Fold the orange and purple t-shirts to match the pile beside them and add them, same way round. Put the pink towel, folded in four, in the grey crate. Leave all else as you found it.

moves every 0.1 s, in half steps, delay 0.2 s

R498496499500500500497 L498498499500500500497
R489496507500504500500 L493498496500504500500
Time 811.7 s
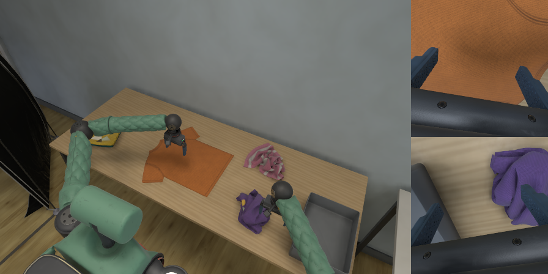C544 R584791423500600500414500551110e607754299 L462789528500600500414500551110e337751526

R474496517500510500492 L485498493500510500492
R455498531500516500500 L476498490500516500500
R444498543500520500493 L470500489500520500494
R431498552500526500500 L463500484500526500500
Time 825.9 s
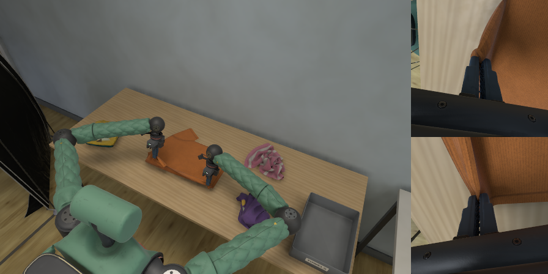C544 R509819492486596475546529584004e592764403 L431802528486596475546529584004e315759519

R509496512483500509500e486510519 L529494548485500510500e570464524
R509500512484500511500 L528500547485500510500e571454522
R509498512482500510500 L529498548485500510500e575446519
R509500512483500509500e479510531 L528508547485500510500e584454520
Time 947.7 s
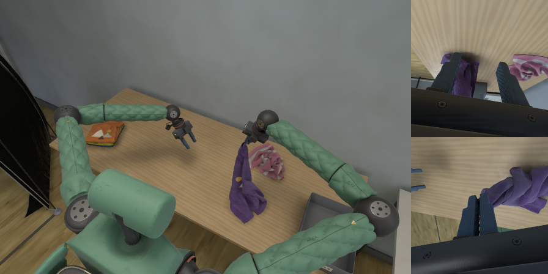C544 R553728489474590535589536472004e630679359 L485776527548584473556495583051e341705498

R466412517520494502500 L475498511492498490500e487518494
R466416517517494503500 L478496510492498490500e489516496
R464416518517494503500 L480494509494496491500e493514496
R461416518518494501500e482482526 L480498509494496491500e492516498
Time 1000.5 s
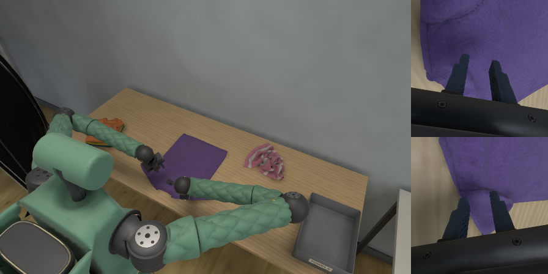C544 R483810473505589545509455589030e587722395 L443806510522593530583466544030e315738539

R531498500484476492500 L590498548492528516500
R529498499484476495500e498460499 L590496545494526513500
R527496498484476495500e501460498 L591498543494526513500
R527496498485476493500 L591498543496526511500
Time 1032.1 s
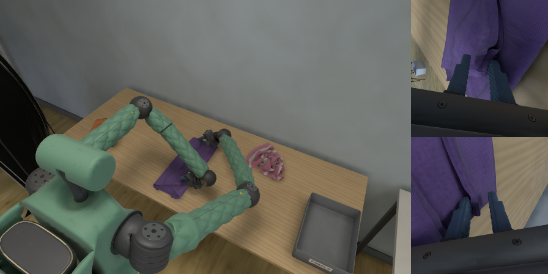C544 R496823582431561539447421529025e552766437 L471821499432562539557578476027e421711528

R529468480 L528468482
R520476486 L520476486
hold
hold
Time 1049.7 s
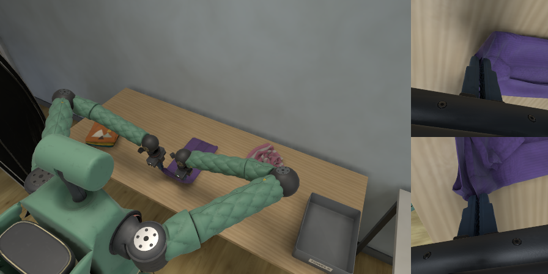C544 R476803490496598518549486586003e579710414 L442803507515599507548486587004e320712542

R534456560486500508500 L534456560486502508500e520478505
R536462564486498508500 L536462564486502508500e526482507
R537466567486498508500 L537468567484500507500e538490507
R539472568486500508500 L539472568486500508500
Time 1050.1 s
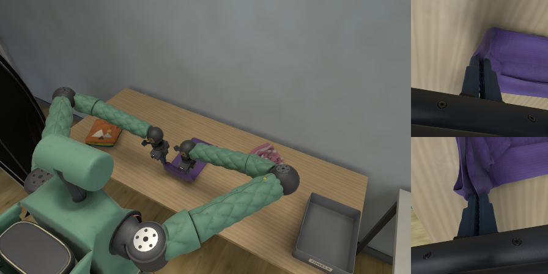C544 R481797498492599511549494587003e578707415 L447798516511599501549494587004e322709543

R539478568485500510500e483510532 L537478569486500508500
R537484567485498510500e480514537 L536482568485502510500
R539488568485498510500e476518544 L539486570483502509500
R539492568486500508500e469520551 L539492570484500507500
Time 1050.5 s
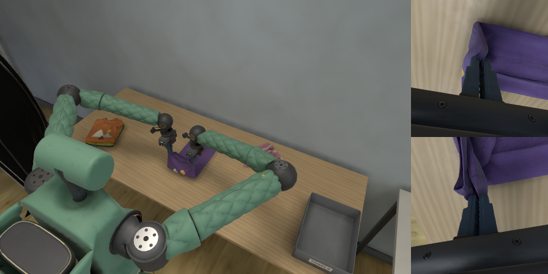C544 R488792512486599500548507587003e576706419 L455792530505599489549507587004e329707544

R540498569484500507500 L537500569486500508500
R539504568484498507500 L536506568485500510500
R537504569486498508500 L539502570486500508500e583522506
R537512569486500508500 L537512569486500508500e591524504
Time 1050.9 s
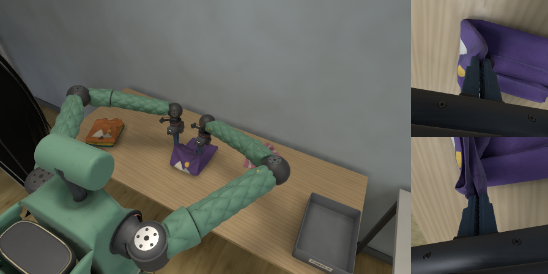C544 R497791527480597488547520586003e571709427 L463792546499597477549520585004e340709545

R537518567486500508500 L537518567486502508500
R538522565486498508500 L535522566486502508500
R536526564486498508500 L535526566486500508500
R534534560486500508500 L534536563486500508500e617548489
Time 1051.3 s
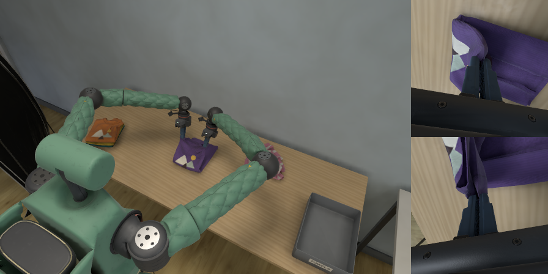C544 R505794542474594477544533583003e563715438 L471794561493594466548533581004e355713546

R533542557487500506500 L534542560489502507500
R534546556488498504500 L531544556489502507500
R528556550490498505500 L528554550489500507500
R524558545490500505500 L524558545491500506500
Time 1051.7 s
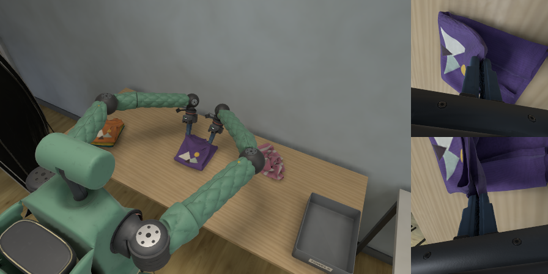C544 R513801556468589467541544580003e551723451 L478801575488589456546544577004e373721545

R518556532492500502500 L517556534495502504500
R514550520495498501500 L512550523496502502500
R509538508497498501500 L507540511498500503500
R504532500497500501500 L504530505
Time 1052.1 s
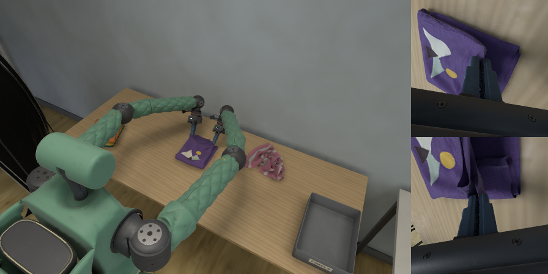C544 R518813567464584460539552576003e533734464 L484814586484585449545552573004e393732539

R502514497 L500514500
L497504498500500500500
R499496490
hold
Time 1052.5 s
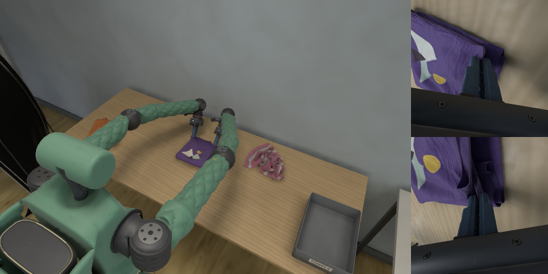C544 R519820569463583458538555575003e523740469 L485820588483584448544554572004e401738535

R499498490 L499496495
hold
hold
hold
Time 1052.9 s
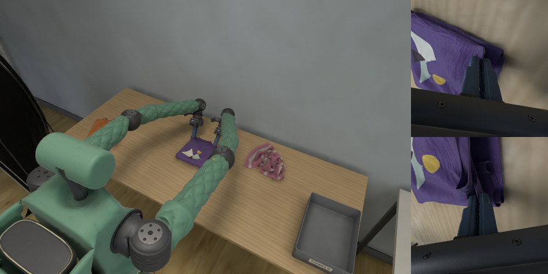C544 R520820569464583458538554575003e523740469 L485821588483584448544554572004e401739535

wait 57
R497496489500500500511 L497496493500500500510
hold
hold
L498498496
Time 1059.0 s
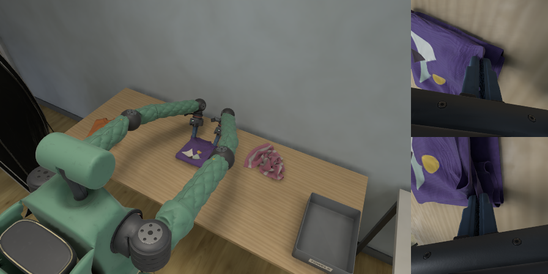C544 R519820569464583458538554575003e523740469 L485821588483583448544554572004e401739535

R499496490500500500514 L498498496500500500514
hold
hold
hold
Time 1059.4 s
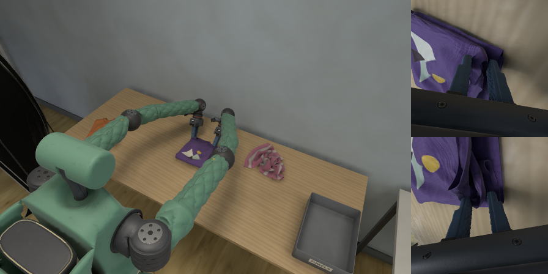C544 R520820569464583458538554575028e523740469 L485821588483583447544554572028e401739535

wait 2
R500494493501500498500 L498494496502500501500
R504486498508500495500 L501484503507500500500
R506476501513500494503 L504476509512500496504e529492487
R510470503517502491500 L503472511517498491500
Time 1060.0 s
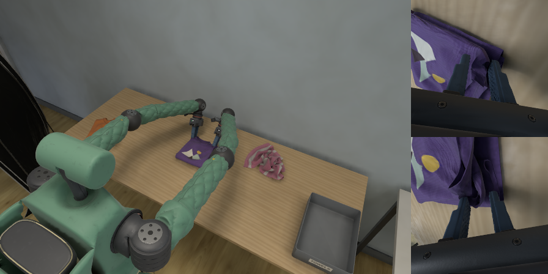C544 R520820569464583458538554575028e523740469 L485821588483583448544554572028e401739535

R506472506521502489511 L504470509522498490512
R504474505524502487500 L504476505526498488500
R501480503525502485509e526476483 L505480499525498485509
R497484501524502487500 L505486496523498486500
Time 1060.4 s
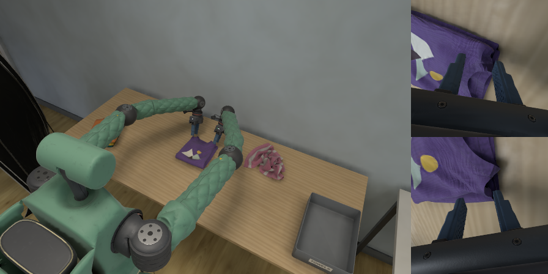C544 R521816571469590468542543580039e533733464 L486816591488590458546543578040e394731539

R496490500520502491506 L508488495518498490505
R496494500514502492500 L506494494514498492500
R497496501510502495500 L506496494510500495500
hold
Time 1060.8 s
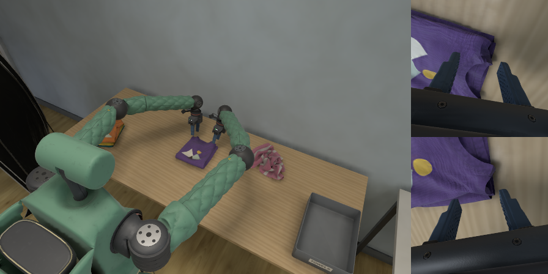C544 R521813572478596484546525585054e544726457 L488813591497596473548525584054e383725542

L500494496501500498500
hold
L498496499
hold
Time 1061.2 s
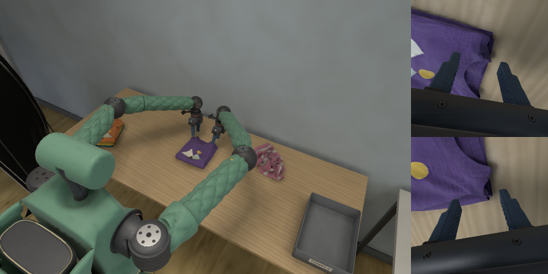C544 R521813573480597489547520586054e546725455 L489813590499597477548520585054e380724543

hold
R500494496
hold
hold
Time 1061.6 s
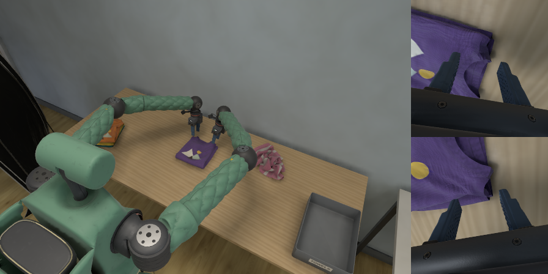C544 R520813572480597489547520586054e546725455 L488813590499597477548520585054e380724543

R499496497
hold
R499496497500500500497 L499496497500500500497
R499502497 L499502497
R498512499 L498512496503500499500
R497524501503500499496 L497524498503500499497e533526492
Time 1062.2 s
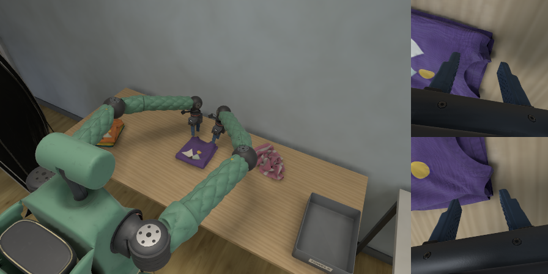C544 R520813572480597489547520586051e546724455 L488813590500597477548520585053e380724543

R496532500504500498492 L498532499503500499493
R496534500504500498500 L498534499504500498500
R496532500504500498500 L498532496
R497526501 L497526498503500499500
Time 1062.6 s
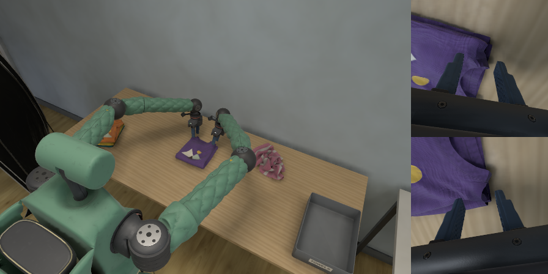C544 R520818573480598490547518586043e545727456 L488819591500598479548519586044e381726543

R498520499 L499520497503500499500
R499510497 L499510497
R499502497501500498497 L499502497503500499497
hold
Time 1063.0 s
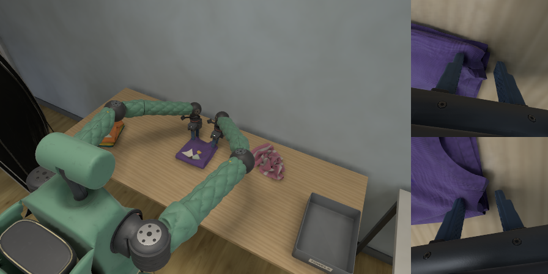C544 R519824573481598491547517586043e544730456 L488825591501598480548517586044e380730543

L499496497500500500500
hold
hold
hold
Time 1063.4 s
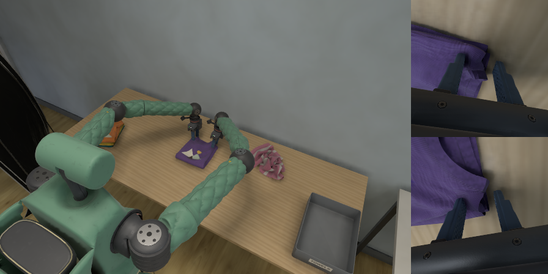C544 R519824573482598492547516587040e544730456 L488825591501598481549516586041e380730543

hold
L498494496
hold
L499494497
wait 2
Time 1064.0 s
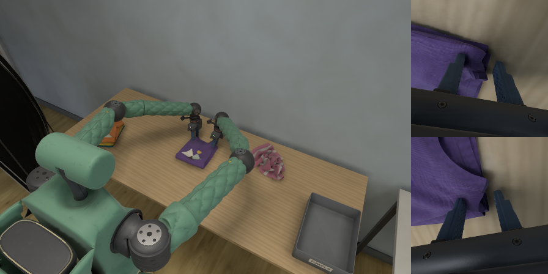C544 R519824573482598492547516587040e544731456 L488825590501598481549516586041e380730543

hold
R499498497 L499498497
R498502496 L499502497
R498504496 L500504496
R499504497 L500504496
R499504497 L500502496
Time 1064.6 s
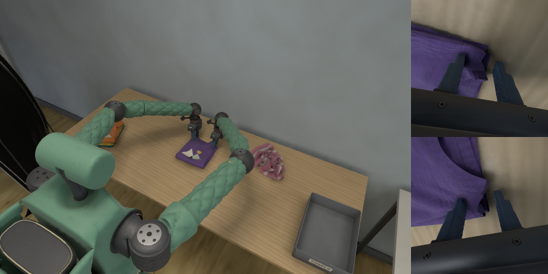C544 R519825573482598492547516587040e544731456 L488826590501598481549516586041e380730543

R498504496 L498502496
R498504496 L498502496
R499502497 L499504497
R499504497 L500504496
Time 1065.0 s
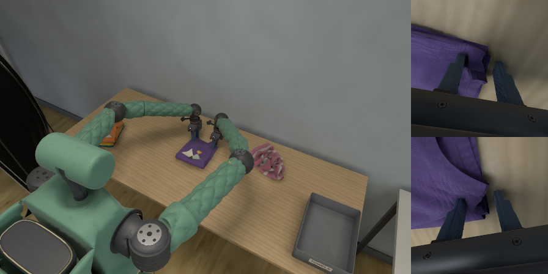C544 R519827573482598492547516587040e543732457 L488827590501598481549516586041e380731543

R499504497500500500495 L500504496500500500495
R499502495499500502500 L499504495499500502500
R497502493496500502493 L497502493496500502493
R497502493495500504500 L498502492493500503500
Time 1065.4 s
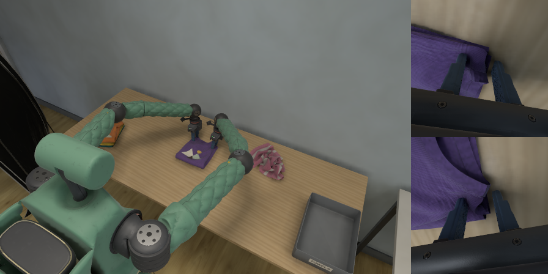C544 R519827573482598491547516587036e543732457 L488827590501598481548516586036e380731542

R495502492495500504493 L498502492493500503493
R496504491493500503500 L496504491493500503500
R496502491493498503493 L496502491493500503492
R496502491 L496502491
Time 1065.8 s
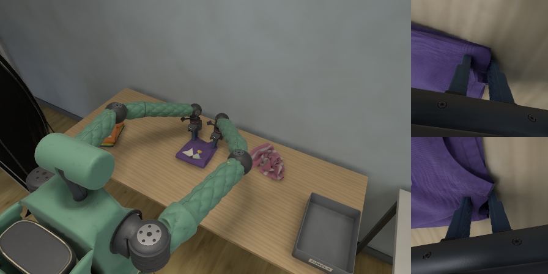C544 R518827572479597488547521586024e542733457 L487827589499597477548521585025e382732542

R496502491499500502492 L496502491499502502493
R496502491 L496502491
R496502491500500500493 L497502489500500500493
R496502491
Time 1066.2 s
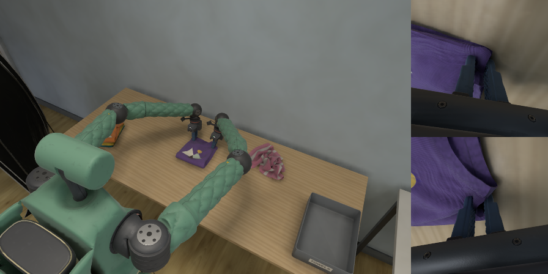C544 R518827571478596485546524586013e541734458 L487827588498597474548524584014e382733542

L497504493500500500495
L499502495500500500495
R499502495
hold
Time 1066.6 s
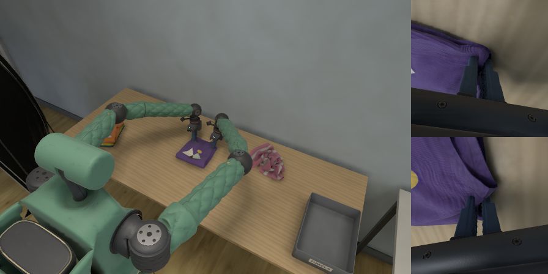C544 R517827571478596485546524586009e542734457 L486826588498597474548524584008e381733542

hold
L499502495
hold
hold
hold
hold
hold
R500502496
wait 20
R499504495
hold
R500502496
hold
hold
hold
hold
hold
hold
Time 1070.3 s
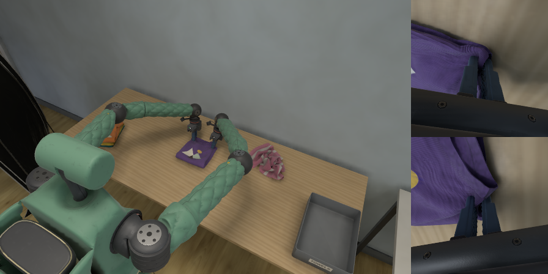C544 R517827571478596485546524586009e542734457 L486826587498597474548524584008e381732542

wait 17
R499496495 L499496495502500501500
R499486495 L499488495
R499474495501500498500 L499476495
R498464492 L497466493503502499500
R496456491504502498500 L496458491505502499500
R495454490504502498500 L496456488505500499500
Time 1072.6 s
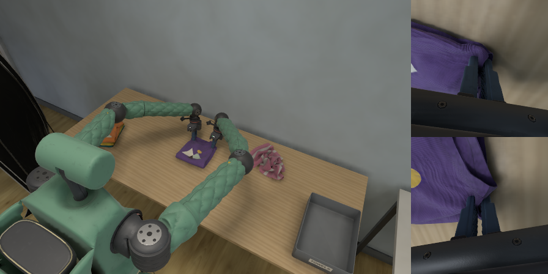C544 R517825570478596485546523586007e543732456 L486825587498597475548524585007e380731542

R494454487504500498500 L497454486504498498500e504486500
R494458487504500498500 L494456487504500498500
R496474491 L496474491
R499488495 L499488495500500500500
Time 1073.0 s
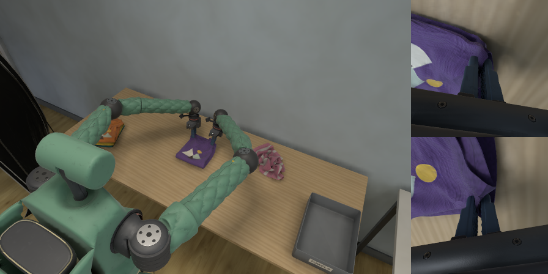C544 R516816569480597488547520586007e548726453 L485816585499598478548520585006e375725544

hold
hold
hold
hold
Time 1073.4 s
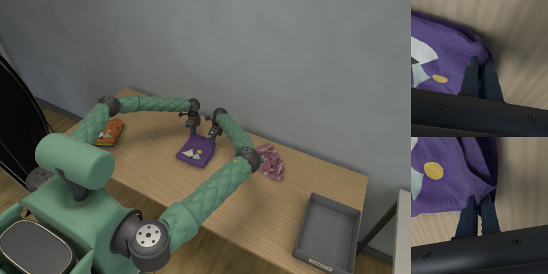C544 R516813568480597489547519586007e549724452 L485813584499598479549519585006e373723544

L499496497
hold
hold
hold
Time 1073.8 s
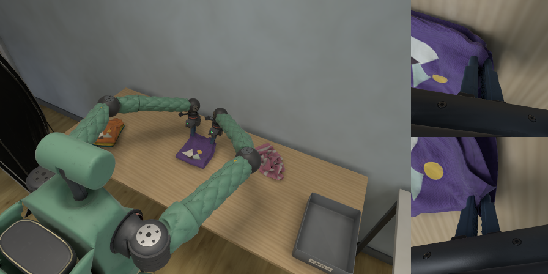C544 R516813568480597489547519586007e550724452 L485813584499598479549519585006e373723544

hold
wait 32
R498484492503500499500 L496482491501500498500
R493468484504500498500 L493468484
R488452477504500498500 L489452479504500498500
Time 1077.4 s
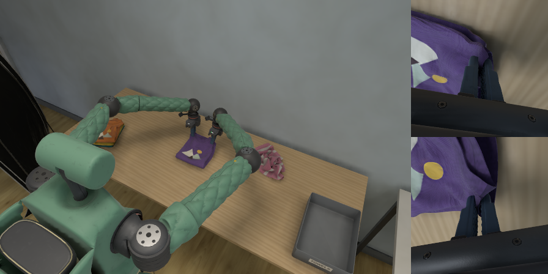C544 R516813568480597489547519586007e550724452 L485813584499598479549519585006e373723544

R483444471504500498500 L484444472505500496500
R481436465505500496500 L481436465507500497500e479470504
R477432460505500496500 L479434462507500497500e477468503
R478432456505500496500 L479432457505500496500e471470501
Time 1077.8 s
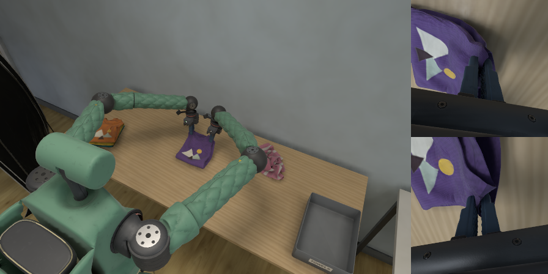C544 R513803563482598492548516586007e554718448 L482803580502598481549515586006e366719545

R477436453507500497500 L476436455505498496500e465472500
R473438451508500495500 L473438451507498497500
R471440447508500495500e518466474 L474440447507500497500
R470442445507500497500e514464476 L472442446507500497500
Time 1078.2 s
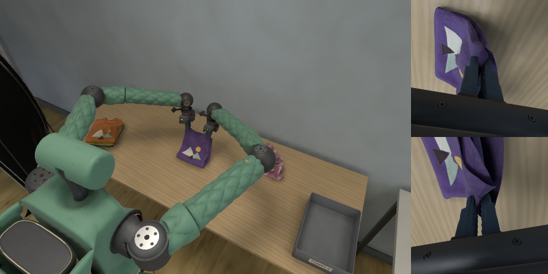C544 R508790554485599497548510587007e561708441 L477790571505599486549510587006e356709546

R470444445507502497500e514470476 L470444445507500497500
R470446445e513478478 L471444443505500496500
R470446445504500498500e512480479 L471442443504500498500
R470446445e510476480 L471448443503500499500
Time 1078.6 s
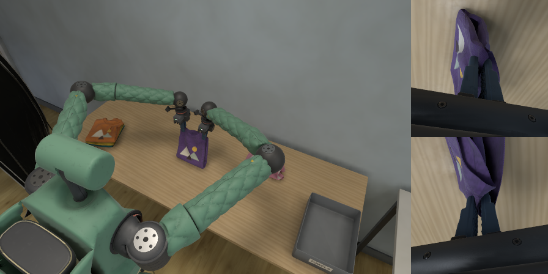C544 R502779543489599502549504587007e566699432 L471779560507599492549504587006e345702545

R470446442503500499500 L470446445503500499500
R470446442503500499500 L470448442501500498500
R466450440 L466448440501500498500
R466454437501500498500 L465456434e472480492
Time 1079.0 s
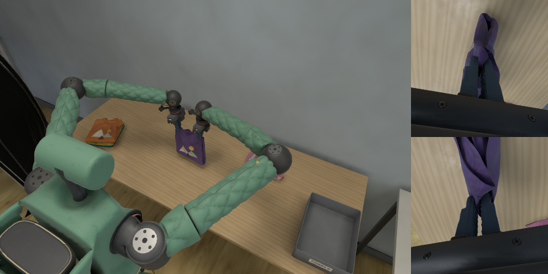C544 R496768532490599505549501587007e570691425 L465768549509599494549501587006e336695544

R463462433 L464460432
R464468432e506484483 L464468432500500500500
R464474432e506484483 L464474432
R466480440 L469478439
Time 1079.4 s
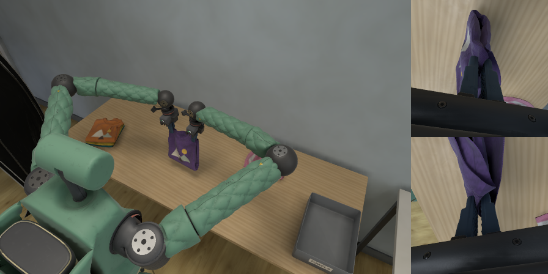C544 R488759519491599506549499587007e572685419 L458760535509599495549500587006e328690541

R471484447 L473484448
R478490459 L478490459
R484492469 L485494467
R491496480 L493496481
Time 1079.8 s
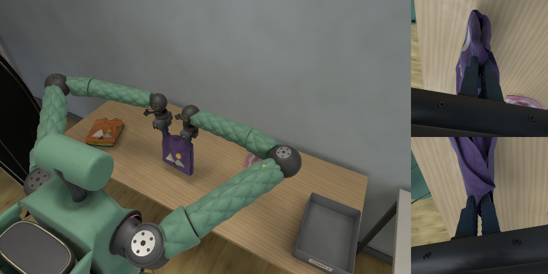C544 R481756507491599506549500587007e574681415 L451756524510599495548500587006e321688540

hold
hold
hold
hold
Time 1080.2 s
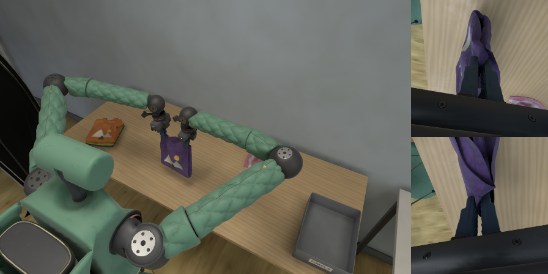C544 R480756504491599505549500587007e574681413 L450756521510599495549500587006e320688539

hold
hold
hold
hold
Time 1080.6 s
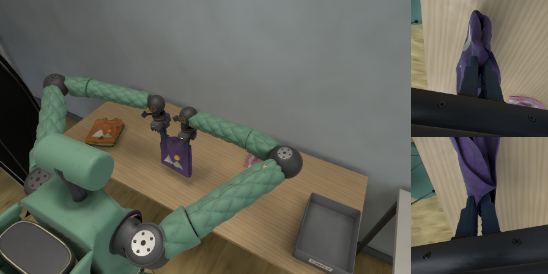C544 R480756504491599505549500587007e574681413 L450756521509599495549500587006e320688539

hold
hold
hold
hold
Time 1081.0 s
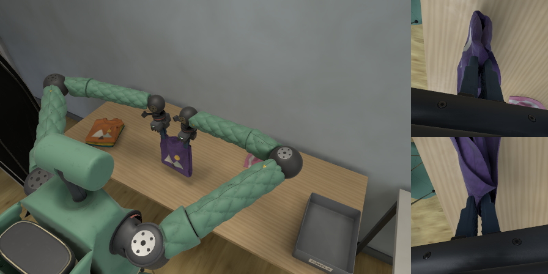C544 R480756504491599505549500587007e574681413 L450756521509599495549500587006e320688539

hold
hold
hold
hold
